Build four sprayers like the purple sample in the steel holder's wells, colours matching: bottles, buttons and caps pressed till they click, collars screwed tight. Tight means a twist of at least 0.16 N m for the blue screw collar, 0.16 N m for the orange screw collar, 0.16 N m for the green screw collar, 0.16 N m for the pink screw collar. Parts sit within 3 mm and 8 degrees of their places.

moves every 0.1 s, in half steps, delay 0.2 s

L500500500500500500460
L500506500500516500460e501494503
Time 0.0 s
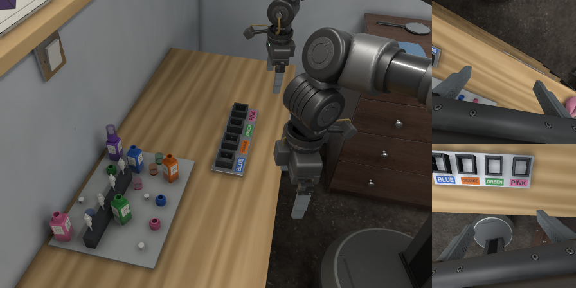C543 R548656488500600500497500600110e584569533 L541643371500600500503500400110e585559331

L500514500500538500460
L500522500500558500460
L500526500500570500465
L500528500500574500500e498502506
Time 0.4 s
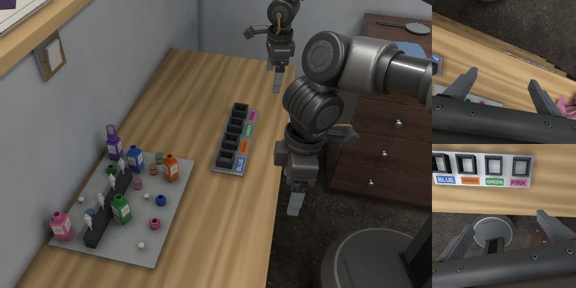C543 R548656488500600500497500600110e583569533 L541645371500600500481500402076e585559331

L500528500500574500500e499498508
L502528501500576500500e499498508
L503528499500576500500e498500506
L501526498500570500500
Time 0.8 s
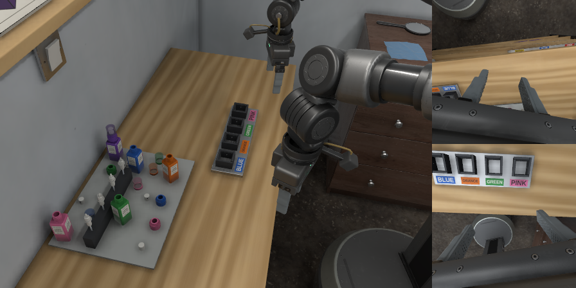C543 R548656488500600500497500600110e584569533 L541651371500600500434500425055e584559333

L500524500500562500500
L500516500500544500500
L500508500
hold
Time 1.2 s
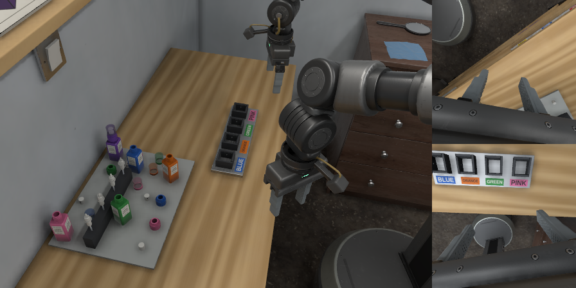C543 R548656488500600500497500600110e583569533 L541656371501600500409500459055e583560334

hold
hold
B504500503
B513500510
B526500519
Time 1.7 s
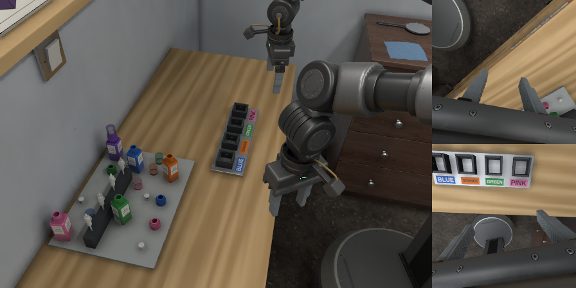C543 R548656488500600500497500600110e583569533 L541656371500600500408500460055e583560334

B539501528
L491506494 B549502536
R491504494 B555502540
B557502539
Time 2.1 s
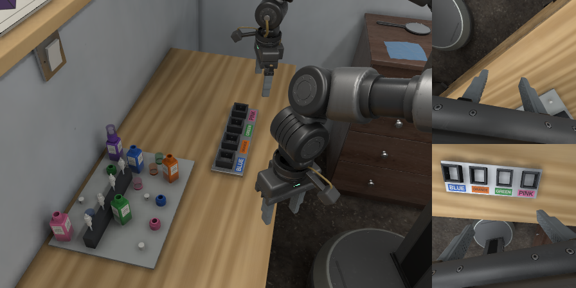C543 R531655478500600500490500600110e558569523 L532656361500600499411500454055e575560325

B558502540
B555502540
B549502535
B540501529
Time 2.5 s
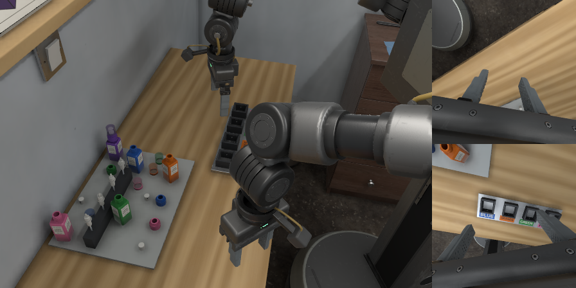C543 R504656458500600500479500598110e531569509 L517656342501600500417500445055e566560313

B528501519
B515500511
R510494508 L508494507 B504500501
B499500492
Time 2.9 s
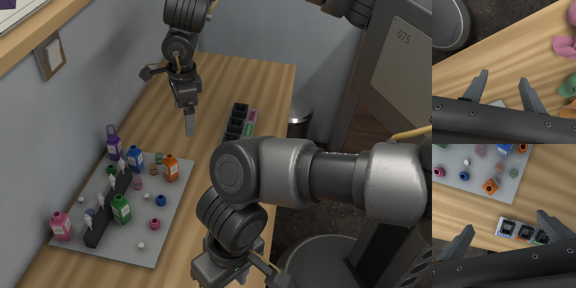C543 R483656440501600500471500596110e506569494 L507657325501600500422501438055e559560302

B499500482
B500500473
L493502501500502500500 B500500464
R497502501 B500500456
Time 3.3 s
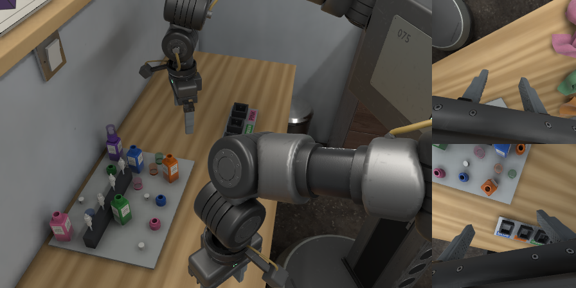C543 R484655443500600500473500596110e507569496 L506656328500600500421500439055e555560303

B500500448
R504498506 B500500442
L501498503 B500500436
B500500430
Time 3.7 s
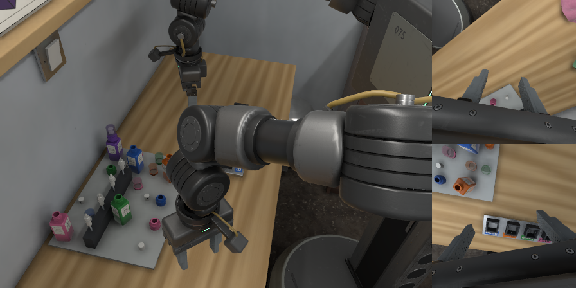C543 R488656462500600500485500599110e518569512 L494656346500600500413500451055e541560314

R500500500 B500500426
B500500422
R504498501 B500500420
B500500419
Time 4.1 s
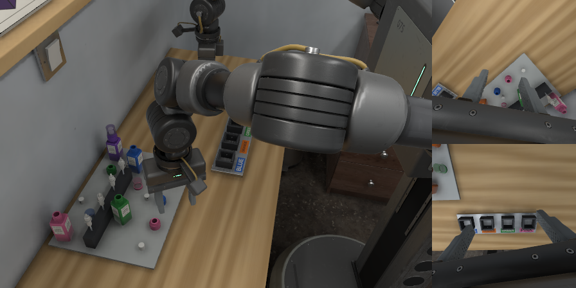C543 R503656495500600500509500600110e548569539 L481656380500600500404500473055e517560342

L502500501 B500500420
B500500421
B500500423
B500500425
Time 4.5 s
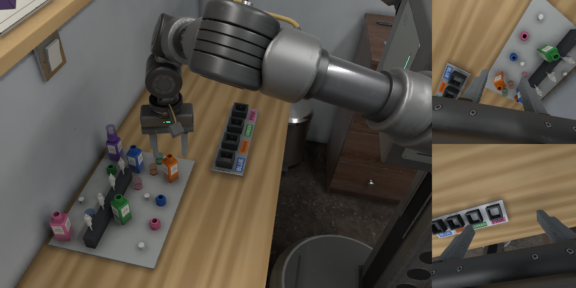C543 R524656522500600500531500595110e573569552 L477656414500600500400500494055e505560365

B500500430
B500500435
B500500442
L499500497 B500500449
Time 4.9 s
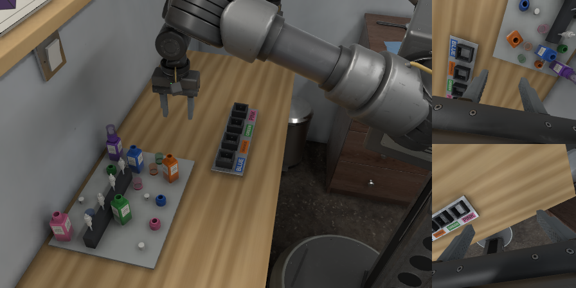C543 R550656543500600500551500586110e605569562 L481656449500600500401500517055e497560395

R497500497 B500500457
B500500464
L499498497 B500500473
B500500482
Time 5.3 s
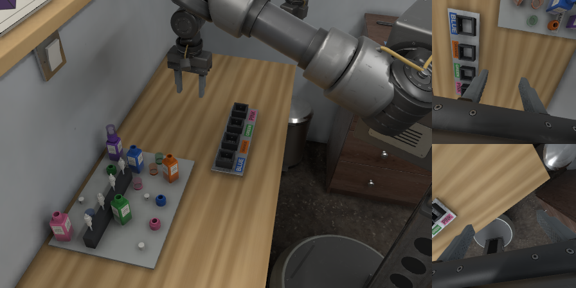C543 R572656555500600500564500576110e629569565 L488656473500600500406500533055e495560417

R496498499 L498500495 B500500492
hold
hold
hold
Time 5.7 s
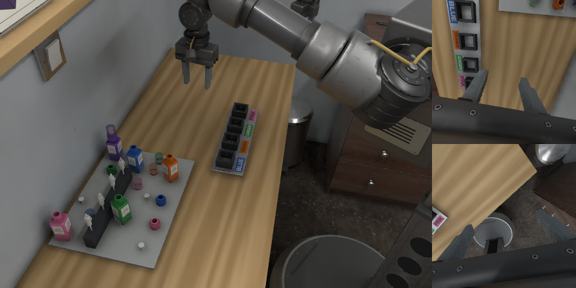C543 R580656558500600500569500572110e637569564 L491656481500600500408500538055e495560425

hold
hold
L492502482500492500500
L480506459500482500500
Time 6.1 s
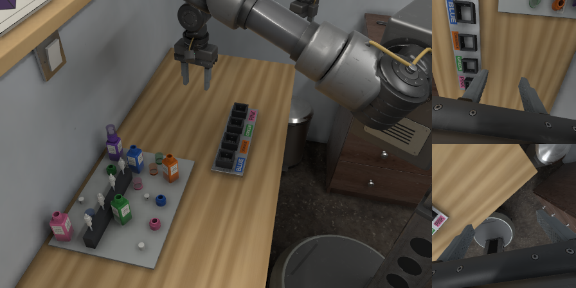C543 R579656558500600500569500573110e637569564 L491656481500600500408500538055e495560424

L463512431500470500500e460524432
L452514411500460500500
L444516393500452500500
L442516388500450500500
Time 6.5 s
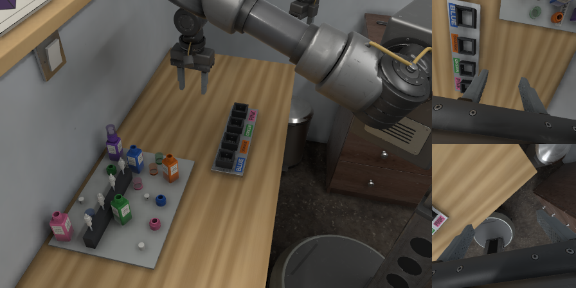C543 R579656558500600500569500573110e637569564 L487657474500600500404500528055e491561417

L442518388500450500500
L442518388500448500500e480516395
L442518386500448500500e487514398
L441518385500448500500
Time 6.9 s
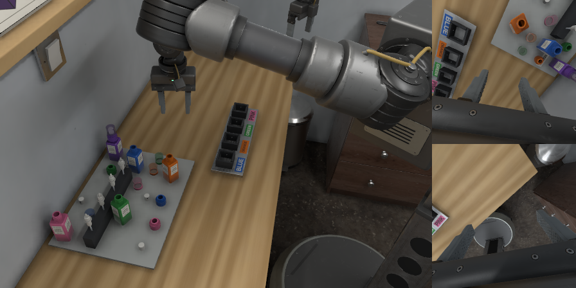C543 R579656558500600500569500573110e637569564 L474661449500600500401500490055e482567391

L441518385500448500500
L442516388500448500500
L441518390498450499500
L444518393498452499500e508518426
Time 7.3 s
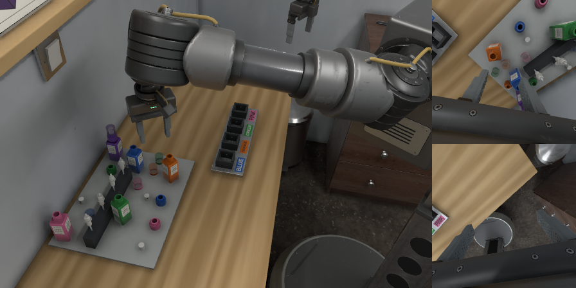C543 R579656558500600500569500573110e637569564 L464664429500600501409500459055e481570376

L450518404499456502500e509516439
L458518418499462502500e509516452
L465520432500468500500e506524464
L473520448500474500500e504526474
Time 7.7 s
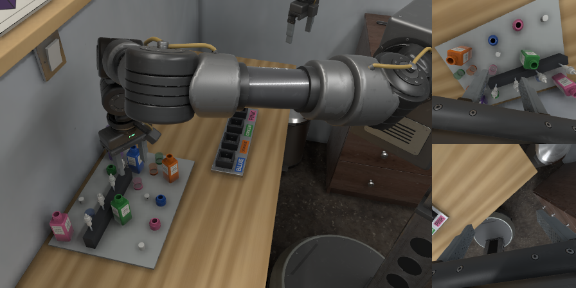C543 R579656558500600500569500573110e637569564 L452669406500600500430500428055e483576358

L482520469499482502500e502520486
L492516484499490502500e500514496
L496508494500496500500e500510496
Le499504502
